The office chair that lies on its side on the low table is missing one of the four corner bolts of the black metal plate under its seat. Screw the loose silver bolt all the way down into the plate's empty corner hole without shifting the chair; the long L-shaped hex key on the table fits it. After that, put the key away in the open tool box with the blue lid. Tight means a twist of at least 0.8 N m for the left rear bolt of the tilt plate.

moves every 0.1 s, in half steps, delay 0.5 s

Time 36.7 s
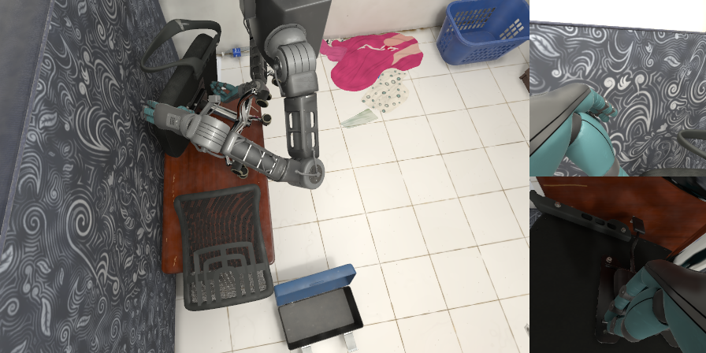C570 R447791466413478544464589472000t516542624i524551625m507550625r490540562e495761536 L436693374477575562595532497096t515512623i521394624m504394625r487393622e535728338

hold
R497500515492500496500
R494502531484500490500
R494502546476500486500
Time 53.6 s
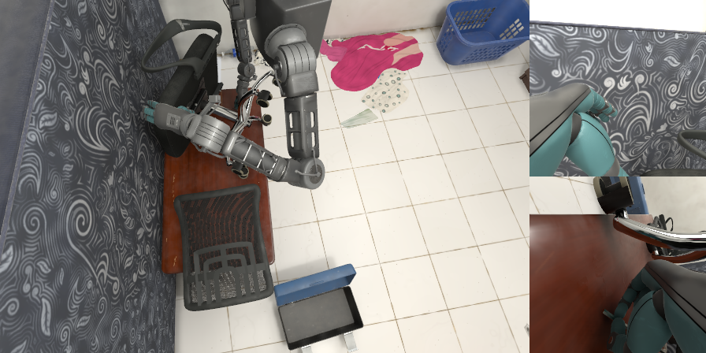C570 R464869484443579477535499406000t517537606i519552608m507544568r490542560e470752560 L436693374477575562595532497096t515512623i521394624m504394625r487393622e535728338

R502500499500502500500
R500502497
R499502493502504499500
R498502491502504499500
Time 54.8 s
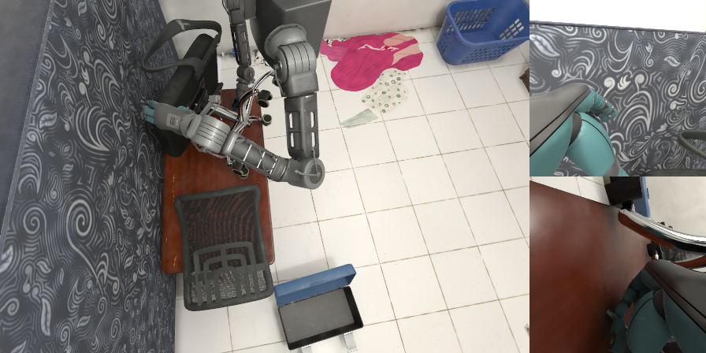C570 R462870480439575474539500408000t517537606i519552608m507544568r490542560e470754557 L436693374477575562595532497096t515512623i521394624m504394625r487393622e535728338

R498502491502504499500
R499502493502504499500
R498502491500504500500
R498502491500504500500
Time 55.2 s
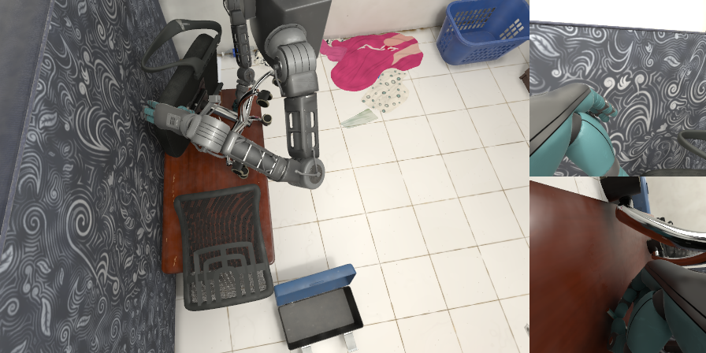C570 R461870478439576477536500407000t517536606i519552608m507544568r490542560e471755556 L436693374477575562595532497096t515512623i521394624m504394625r487393622e535728338

R498502491500504500500
R499502493
R499502496i501497498
Rt501503499i501496497m500500499
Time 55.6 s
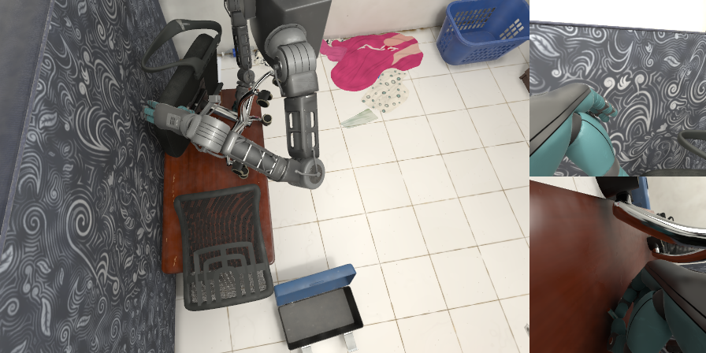C570 R461871477439576479533500406000t517536606i519552608m507544568r490542560e472755555 L436693374477575562595532497096t515512623i521394624m504394625r487393622e535728338

Rt501504499r500500499
Rm500500498r500500498
Rm500500498 L500504500t500495501i500505501m500506500r500506500
L497524503499500493500t500489501i500512501m500512500r500512500
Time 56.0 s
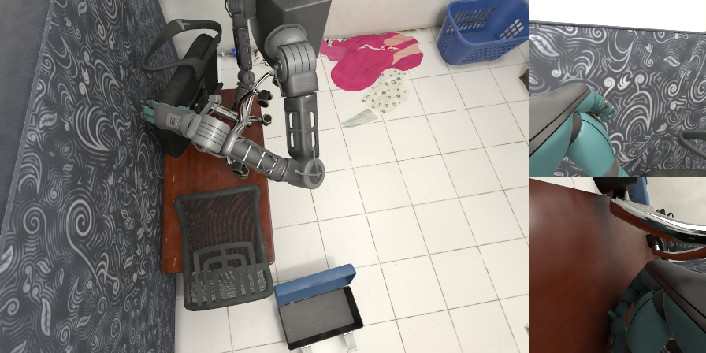C570 R461871475438576480531500405000t517536606i519552608m507544568r490542560e474756554 L436693374477575562595532497096t515512623i521394624m504394625r487393622e535728338

L492550506498500486500t500488501i500514501m500512500r500512500
L488576510496498477500t500487500i500512500m500512500r500512500
L485594513495498473500t500488500i500511500m500512500r500512500
L486602514497498471500t500488500i500511500m500512500r500512500
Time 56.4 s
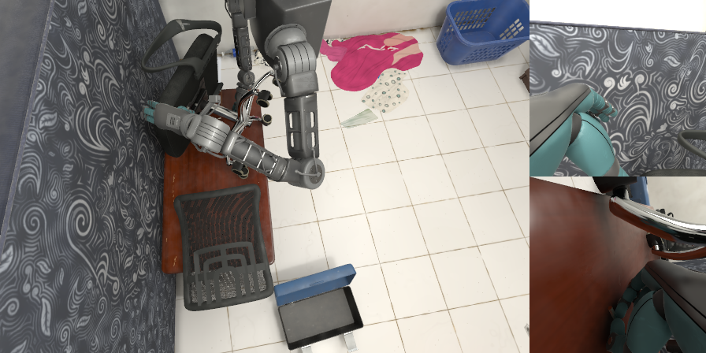C570 R461871475438576480531500405000t518536606i520552607m507544566r490542558e474756554 L436693374477575562595532497096t515512623i521394624m504394625r487393622e535728338

L487604516497498471500t500487500i500511500m500512500r500512500
L489604517497498471500t500489500i500511500m500512500r500512500
L489604517495498473500t500490500i500512500m500512500r500512500
L490602519495496473500t500491500i500512500m500512500r500512500
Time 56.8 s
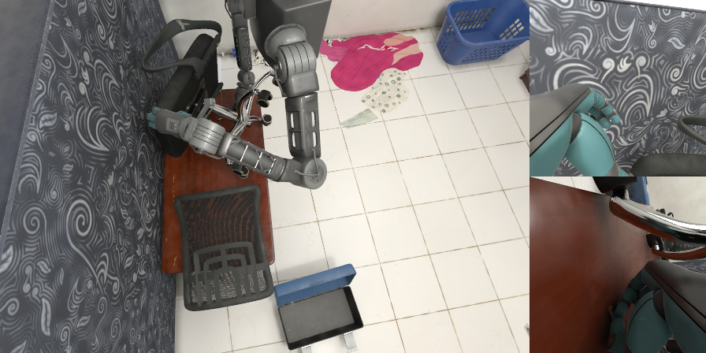C570 R461871475438576480531500405000t518536606i520552607m507544565r490542558e474756554 L434704375485578561598521497072t515497624i521411626m504409625r488408622e536727338

L491602521495496473500t500491500i500506500m500505500r500505500
L492602522498496473500t500497500i500504500m500505500r500505500
L494604524498498473500t500497500r500502500
L498604525497498474500t500498499i500503499
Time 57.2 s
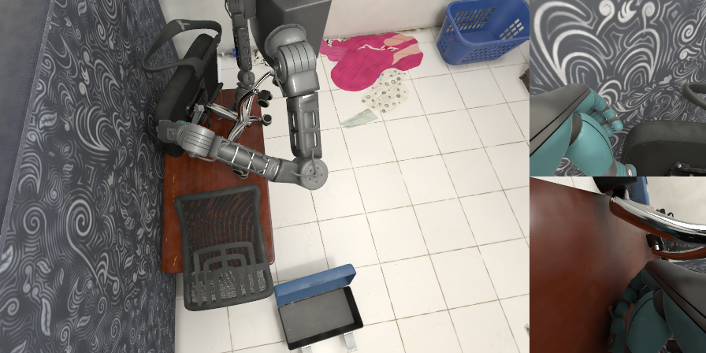C570 R461871475438576480531500405000t518536606i520552607m507544565r490542558e474756554 L432725378501581559600500498043t515483624i521424626m504424625r488424622e537726338

L499602527495498475500t501490498i500507498m500503499
L502602527495496475500t500498500i500500499m500500499
L502602527495498475500i500498501m500499500
L506602529497498474500
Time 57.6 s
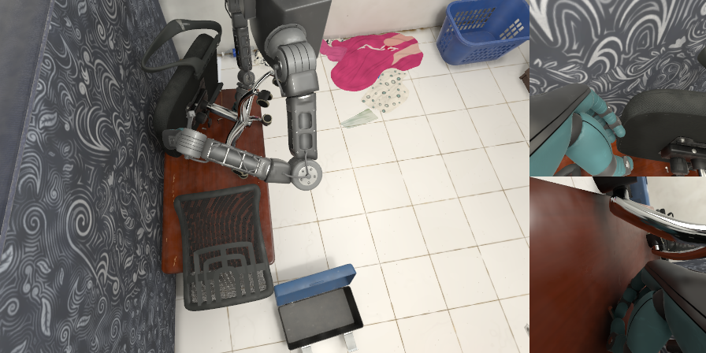C570 R461871475438576480531500405000t518536606i520552607m507544565r490542558e474756554 L430746382515580557598481501027t515475625i521433626m504433625r488433622e534728338

L509600529495498475500
L512602529495496475500
L514602530494496477500
L517600530492498475500
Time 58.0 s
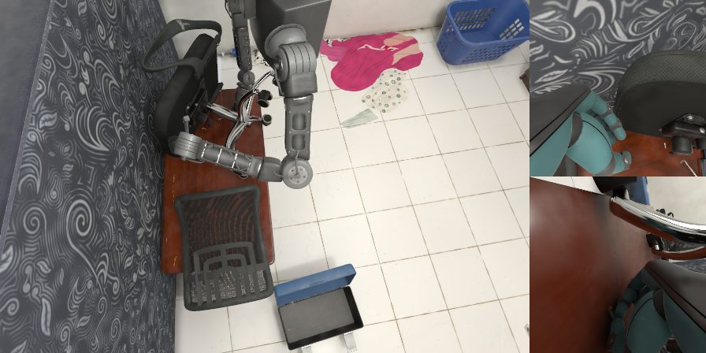C570 R461871475438576480531500405000t517536606i520552607m507544565r490542558e474756554 L431767388529578556593464503018t516469624i521437624m504435625r488434622e529733342

L519598529492498475500
L523598528495498475500
L529600528494496477500
L530598527492496475500
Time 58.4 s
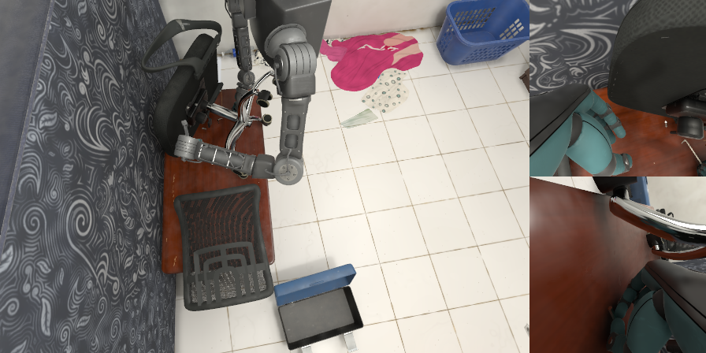C570 R461871475438576480531500405000t517536606i520552607m507544565r490542558e474756554 L433788393541573554585447506022t515471624i521434626m504434625r488434622e524740347

L529592525492496478500
L518558516496498485500
hold
Rt501505498i500497499m500500499 L500502497
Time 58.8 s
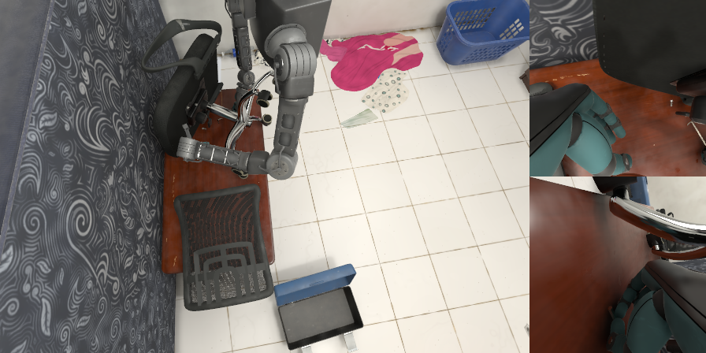C570 R461871475438576480531500405000t517536606i520552607m507544565r490542558e474756554 L437808399553567552574434510022t515471624i521434626m504434625r488434622e519745354

L500500497
hold
hold
R493502495500502500500
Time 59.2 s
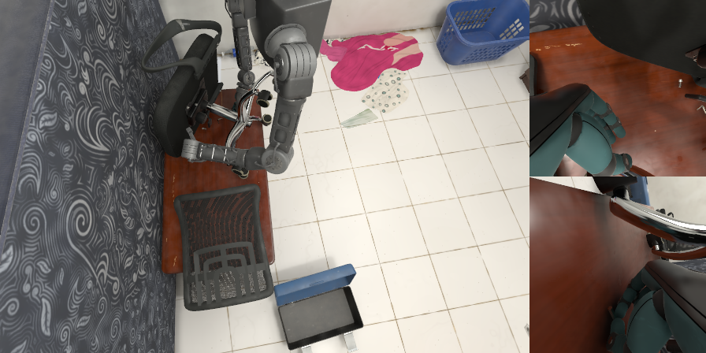C570 R461871475438576480531500405000t517536606i520552607m507544565r490542558e474756554 L443823403560561551564425514022t515471624i521434626m504434625r488434622e515750361

R486502493500504500500
R477500488500506500500
R470500486500506500500
R466500484500508500500
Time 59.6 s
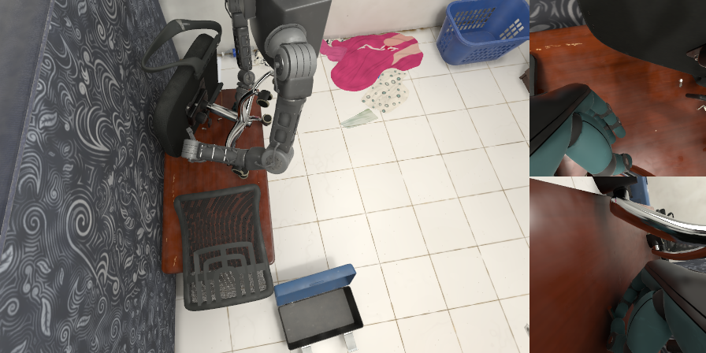C570 R461871475438576480531500405000t517537606i519552608m507544564r490542558e474756554 L443823403560562551565425514022t515471624i521434626m504434625r488434622e515750361

R469500484501510502500t501504498m500500501
R472500482501512502500i500498499
R476502481500514500500t501503498m500500502r500500501
R475502482498514501500m500500502
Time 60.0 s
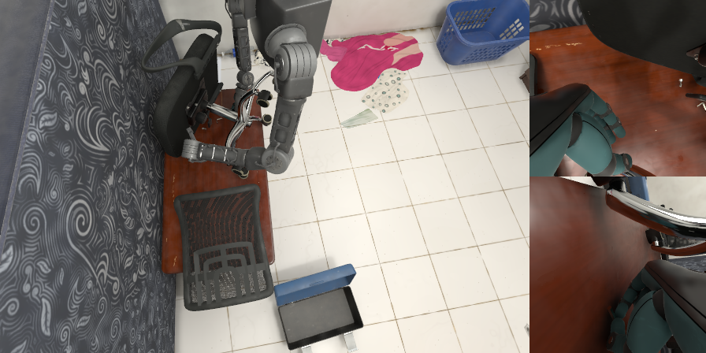C570 R458871474438577482528500404000t517537606i519552608m507544564r490542558e474756553 L443823403560562551565425514022t515471624i521434626m504434625r488434622e515750361

R473500483498514501500i500499500m500500502r500500502
R472500485500516500500m500500502
R472500485500514500500
R472500485500512500500
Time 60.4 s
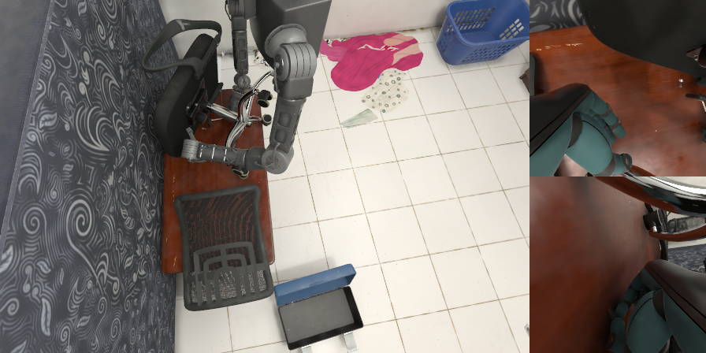C570 R452871471437576487521501402000t518537606i519552608m507544565r490542558e474757551 L443823403560562551565425514022t515471624i521434626m504434625r488434622e515750361

R470502489500510500500
R471502490500510500500
R479500494500508500500
R487500497
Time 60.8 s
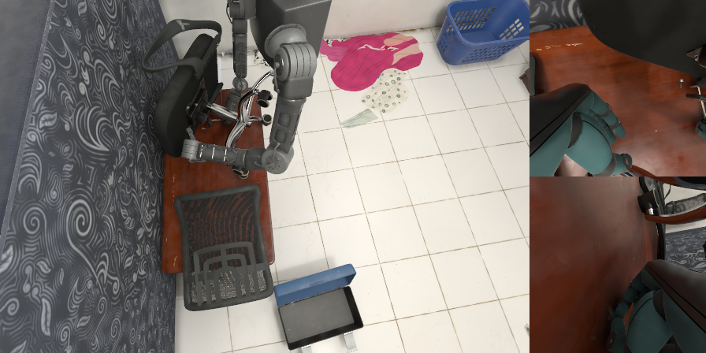C570 R446871468436576494510501401000t518537606i519552608m507544567r490542560e476759546 L443823403560562551565425514022t515471624i521434626m504434625r488434622e515750361

hold
hold
hold
R498502494
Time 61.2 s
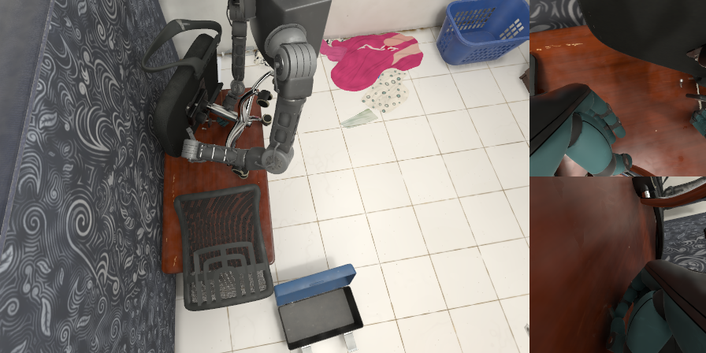C570 R441871466436576498504501400000t518537606i519552608m507544568r490542560e476759544 L443823403560562551565425514022t515471624i521434626m504434625r488434622e515750361

R497502487
R495500478
R495500473
R498502473
R502502477500498500500i500498499
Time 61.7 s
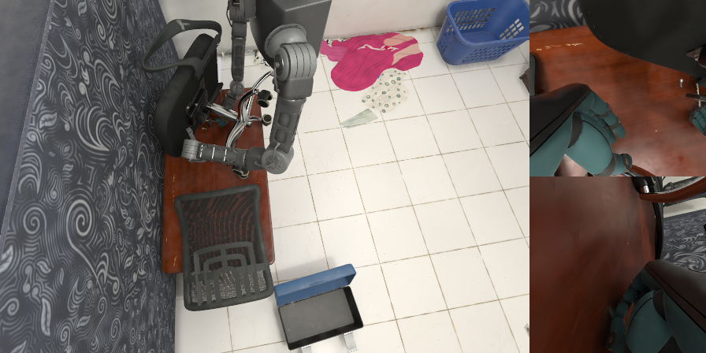C570 R440871466435576499503501400000t518537606i519552608m507544568r490542560e476760544 L443823403560562551565425514022t515471624i521434626m504434625r488434622e515750361

R513502487500494500500
R522502495500492500500
R530502501500490500500
R531502506500488500500i501497498
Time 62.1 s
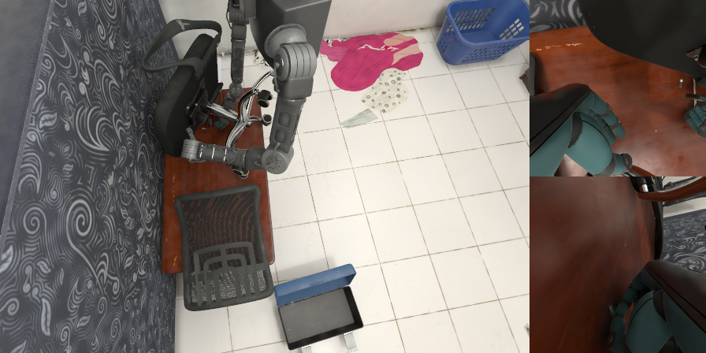C570 R439871462435576499503500400000t518537606i519553608m507544568r490542560e476760541 L443823403560562551565425514022t515471624i521434626m504434625r488434622e515750361

R527502511500486500500t500503499i501496498m500500499r500500499
R524502516500482500500m500500498
R522502520500480500500r500500498
R524502522500480500500m500500498
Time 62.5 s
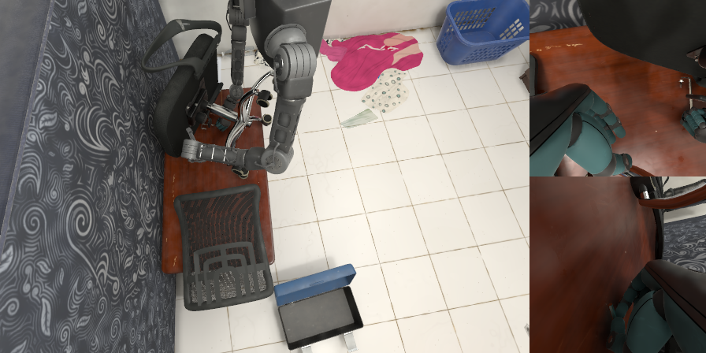C570 R441871459435576496507501400000t518537606i519553608m507544568r490542560e476761539 L442823403560562551565425514022t515471624i521434626m504434625r488434622e515750361

R525502521500480500500
R524502519500480500500
R520502517500482500500
R514502514502486499500
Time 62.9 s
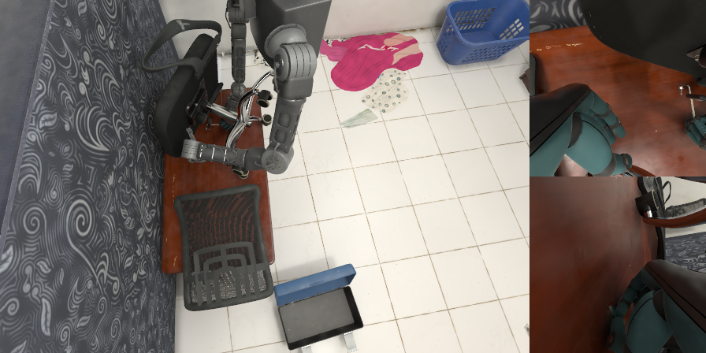C570 R446871461436576489517500402000t518537606i519553608m507544566r490542559e475760542 L442823403560562551565425514022t515471624i521434626m504434625r488434622e515750361

R511502509502492499500
R507502505500496500500
hold
hold
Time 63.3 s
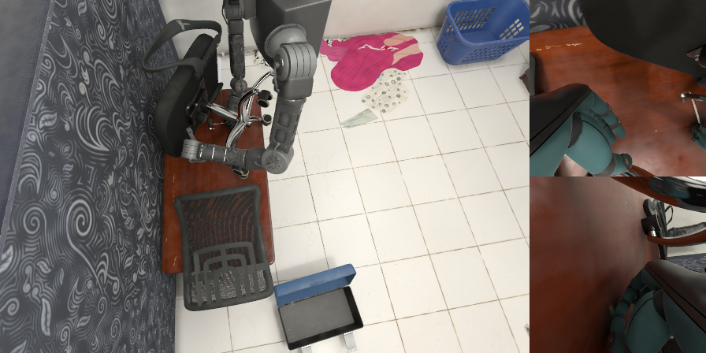C570 R451871464438576481530500405000t518537606i519552608m507544565r490542558e471758546 L443823403560562551565425514022t515471624i521434626m504434625r488434622e515750361

R501502502500496500500
R500502497500490500500
R499502496500486500500
R497502497500484500500
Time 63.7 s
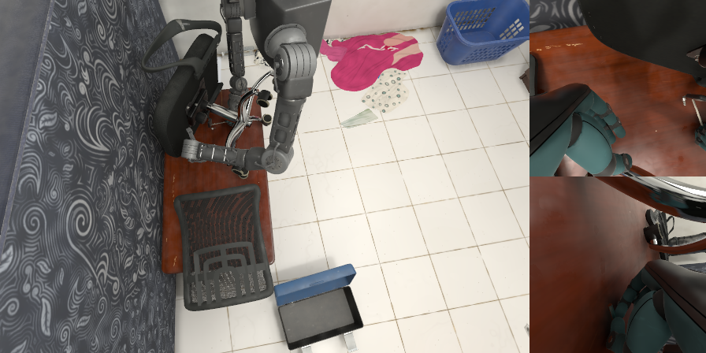C570 R452871465439576478535501406000t518537606i519552608m507544565r490542558e468757547 L442823403560562551565425514022t515471624i521434626m504434625r488434622e515750361

R501502502500484500500
R508502509500484500500
R513502515500484500500
R517502520502484499500
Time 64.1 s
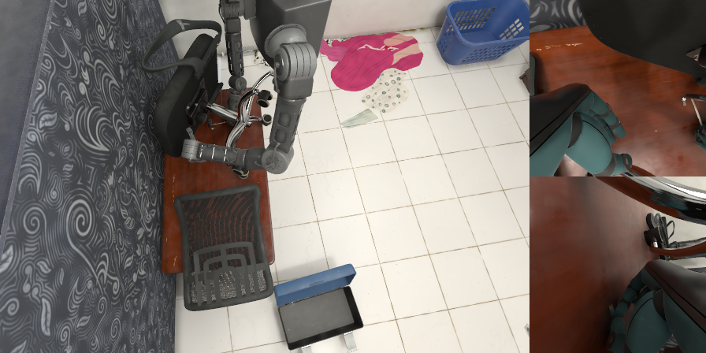C570 R452871465440576475539501408000t518537606i519552608m507544565r490542558e467757547 L443823403560562551565425514022t515471624i521434626m504434625r488434622e515750361

R518502521502484499500
R518502521500484500500
R515502518500486500500
R512502514500488500500
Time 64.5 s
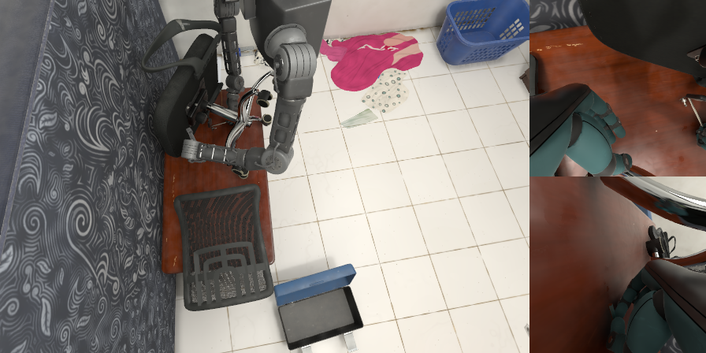C570 R452871465443576469549501413000t518537606i519552608m507544565r490542558e462756546 L442823403560562551565425514022t515471624i521434626m504434625r488434622e515750361

R508502509
hold
hold
R506502513500492500500
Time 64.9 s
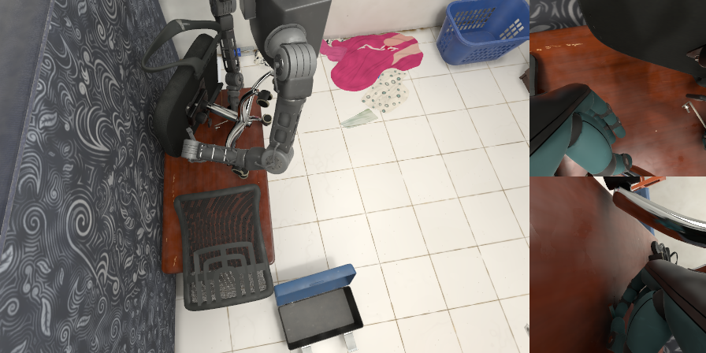C570 R456871468447576463558501419000t518537606i519552608m507544565r490542558e457754547 L442823403560562551565425514022t515471624i521434626m504434625r488434622e515750361

R512502524500484500500
R514502535500474500500
R515504540500470500500
R513504544500468500500
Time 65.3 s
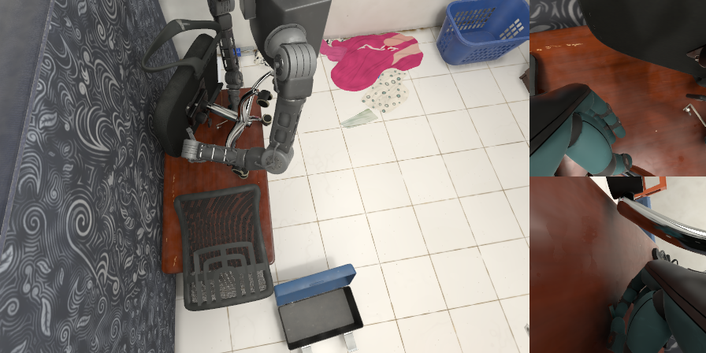C570 R457871469448576461561501421000t518537606i519552608m507544565r490542558e456753547 L442823403560562551565425514022t515471624i521434626m504434625r488434622e515750361

R514504545500470500500i501495497
R516504547503472500500
R517504548503474500500
R516504547502474499500
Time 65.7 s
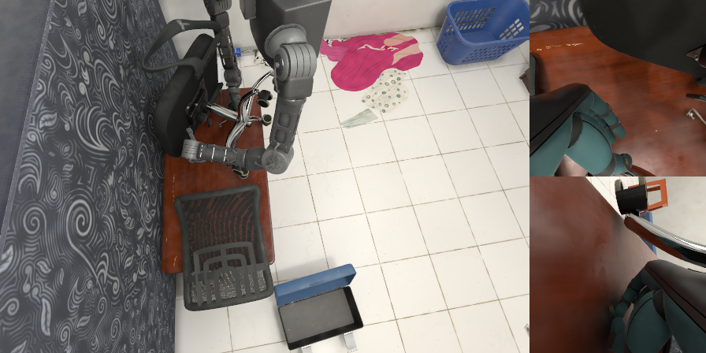C570 R459870473453576454571501429000t518537606i519552608m507544565r490542558e452751547 L443823403560562551565425514022t515471624i521434626m504434625r488434622e515750361

R516504547500476500500
R513504547500478500500
R513504547500478500500
R510504546500478500500
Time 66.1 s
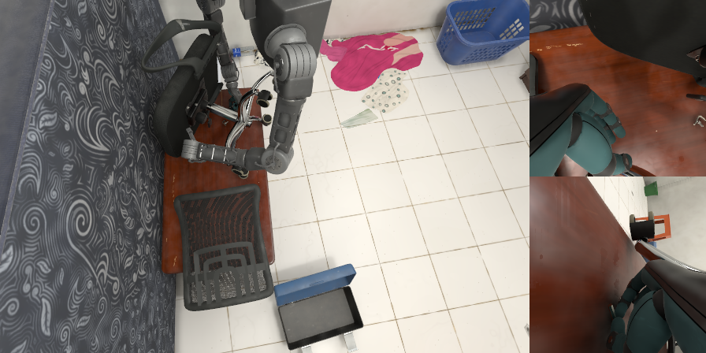C570 R462870481463576446583501444000t518537606i520552608m507544565r490542558e445748546 L442823403560562551565425514022t515471624i521434626m504434625r488434622e515750361

R509504548502478499500
R509504548502480499500
R510504546502484499500
R511504548503484500500
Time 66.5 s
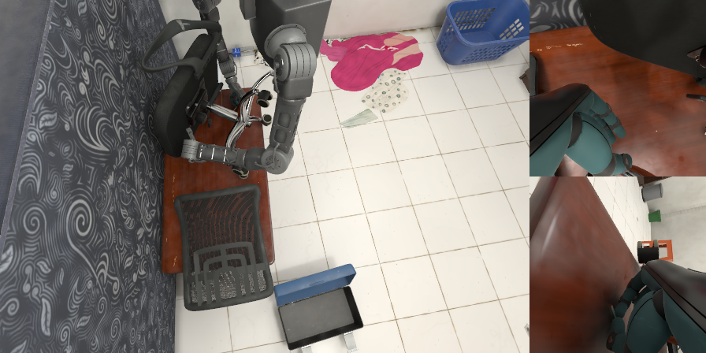C570 R465870489472576441591501458000t518537606i520552608m507544565r490542558e441746545 L442823403560562551565425514022t515471624i521434626m504434625r488434622e515750361

R510504549503484500500e499496508
R507504549504484499500
R507504549506486498500
R506504547506486498500
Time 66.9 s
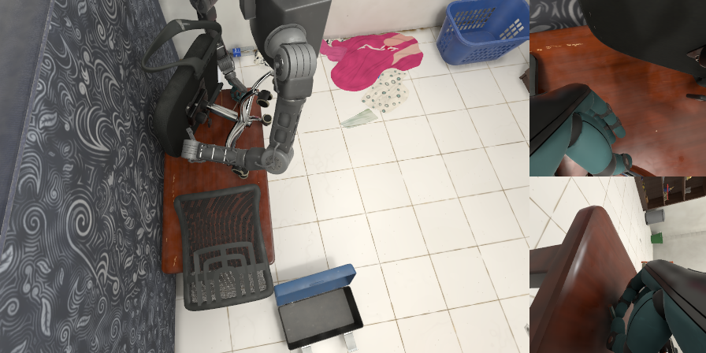C570 R466870497481576438596501472000t518537606i520552608m507544565r490542558e439745544 L442823403560562551565425514022t515471624i521434626m504434625r488434622e515750361

R506504545504486499500
R511504535504498499500
R521504525504510499500
R530502514504524499500
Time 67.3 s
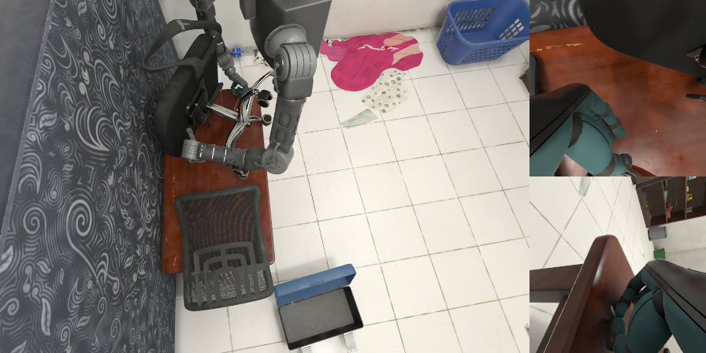C570 R468870506488577438598501482000t518537606i520552608m507544565r490542558e438743545 L443823403560562551565425514022t515471624i521434626m504434625r488434622e515750361

R536502506504532499500
R538502499503538497500e543508548
R537502495503538497500e547508547
R535502492503538497500
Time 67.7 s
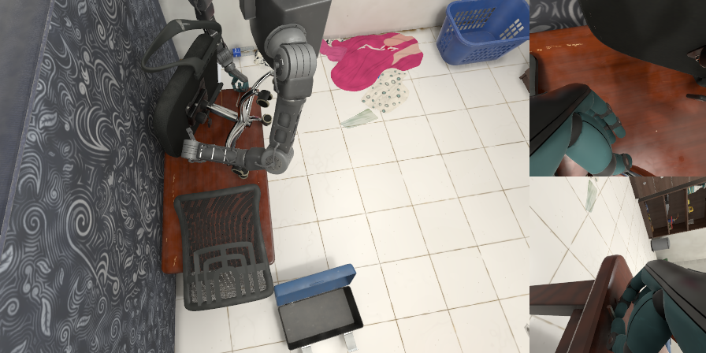C570 R469871513491579439599500486000t517536606i520552607m507544565r490542558e437742546 L442823403560562551565425514022t515471624i521434626m504434625r488434622e515750361

R535502489502538499500
R534502487502538499500
R534502485502538499500
R533502483502538496500t502505498i500498498
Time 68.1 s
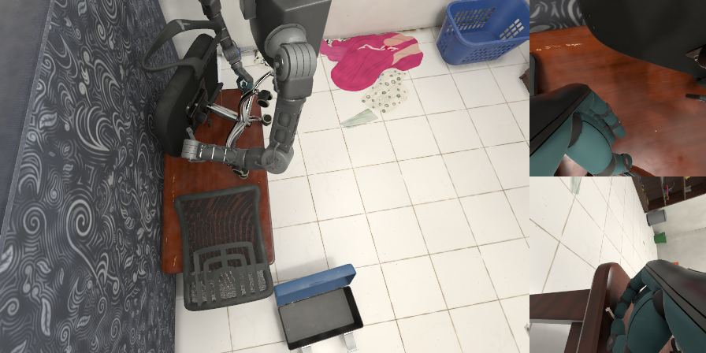C570 R475871514479581445594500465000t517536606i520551607m507544565r490542558e442743554 L442823403560562551565425514022t515471624i521434626m504434625r488434622e515750361

R531502481502538496500
R527502480500538497500
R526500478502536499500
R526500475502536499500
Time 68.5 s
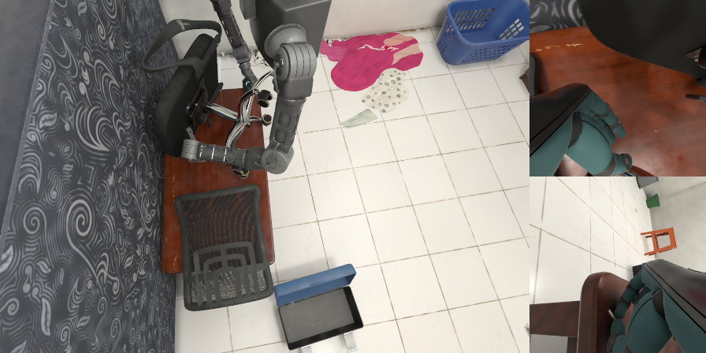C570 R482871511465582454580500439000t517536606i520551607m507544565r490542558e454745562 L442823403560562551565425514022t515471624i521434626m504434625r488434622e515750361

R525500474500538497500
R522500474500538497500
R519500473500538497500
R518500472500538497500
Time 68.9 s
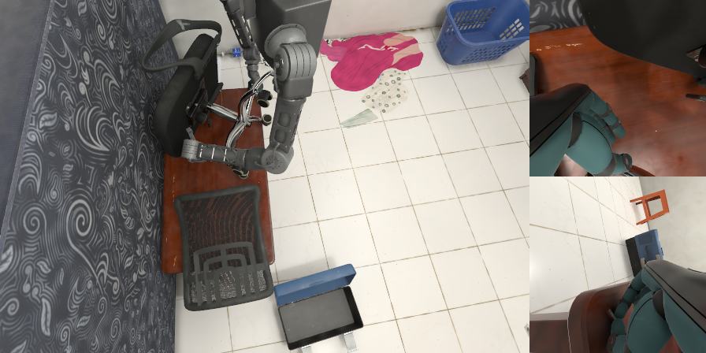C570 R486871509458583464564499423000t517536606i519552607m507544565r490542558e462747565 L442823403560562551565425514022t515471624i521434626m504434625r488434622e515750361

R515502472500536497500i500498500
R514502470500536497500i500497500
R511502470500536497500
R509502467500538497500
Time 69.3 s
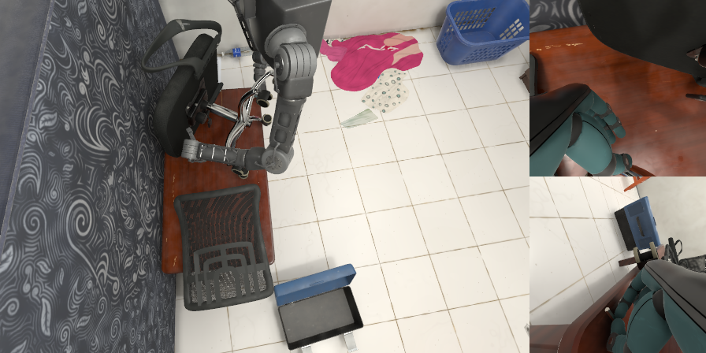C570 R491871503451584478539498408000t517536606i519552607m507544565r490542558e474750565 L443823403560562551565425514022t515471624i521434626m504434625r488434622e515750361

R506502466500538497500
R506502466500536497500
R503502466500536497500
R501502470500530497500
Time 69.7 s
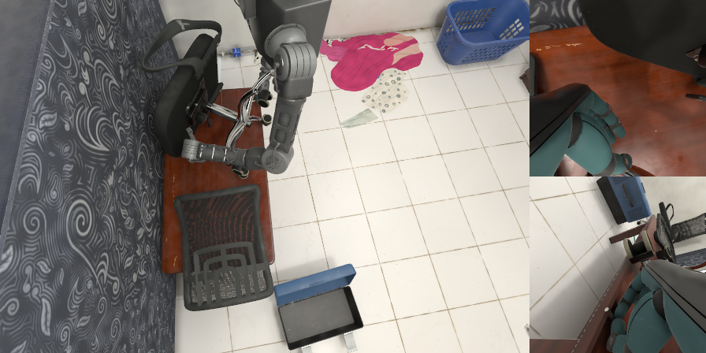C570 R493871499449585489517498402000t517536606i519552607m507544565r490542558e481752563 L442823403560562551565425514022t515471624i521434626m504434625r488434622e515750361

R501502476499524498500
R500502487500514500500
R498502494
hold
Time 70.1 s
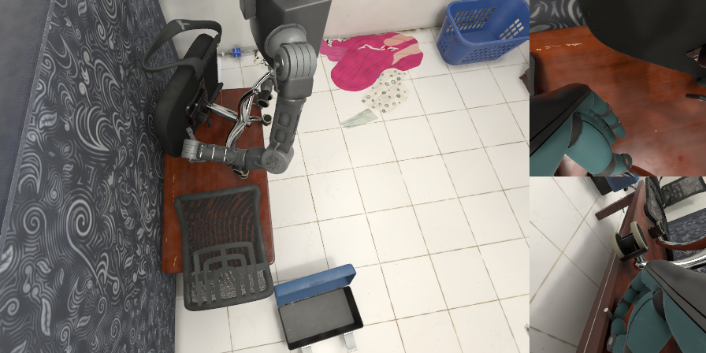C570 R495871493450586503491498400000t517536606i519552608m507544565r490542558e490754559 L443823403560562551565425514022t515471624i521434626m504434625r488434622e515750361

hold
hold
R493502501
R490502506500500500500
